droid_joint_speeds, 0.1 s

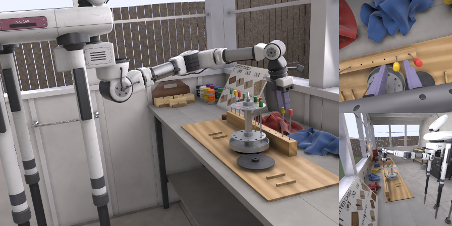R joints -19 99 87 73 90 89 -54, 863 -189 1039, 18 0 -98, -1 -100 0, 34. Torso joints 685. Base. Camera 111 -1238 1376, 25 93 -26, 96 -28 -8

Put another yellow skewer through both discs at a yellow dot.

[-0.01, -0.04, 0.03, 0.03, 0.03, -0.05, -0.02, 0.69, 0.000, 0.000, 0.000, 0.00]
